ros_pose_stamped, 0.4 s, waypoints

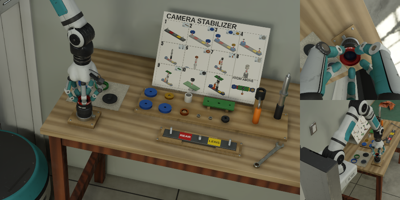R 591 -37 907, 1 0 -100, -98 -22 -1, 45, tips 0 -31 147, 29 -10 146, 19 24 146, -14 27 146, -31 -4 146. Camera 1318 -1266 2001, -28 74 -61, 92 40 5
pose: {position: {x: 0.5905, y: -0.0367, z: 0.9066}, orientation: {x: -0.781, y: 0.625, z: -0.004, w: 0.002}}
gripper: {position: 0.0455}
thumb: {thumb_x: 0.0000, thumb_y: -0.0308, thumb_z: 0.1467}
index: {index_x: 0.0290, index_y: -0.0098, index_z: 0.1457}
middle: {middle_x: 0.0195, middle_y: 0.0235, middle_z: 0.1463}
ring: {ring_x: -0.0143, ring_y: 0.0274, ring_z: 0.1456}
little: {little_x: -0.0310, little_y: -0.0044, little_z: 0.1460}

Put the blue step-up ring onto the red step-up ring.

pose: {position: {x: 0.5707, y: 0.0092, z: 0.9266}, orientation: {x: -0.936, y: 0.353, z: -0.003, w: 0.001}}
gripper: {position: 0.0637}
thumb: {thumb_x: 0.0000, thumb_y: -0.0406, thumb_z: 0.1468}
index: {index_x: 0.0390, index_y: -0.0132, index_z: 0.1467}
middle: {middle_x: 0.0244, middle_y: 0.0328, middle_z: 0.1463}
ring: {ring_x: -0.0234, ring_y: 0.0338, ring_z: 0.1466}
little: {little_x: -0.0394, little_y: -0.0120, little_z: 0.1465}
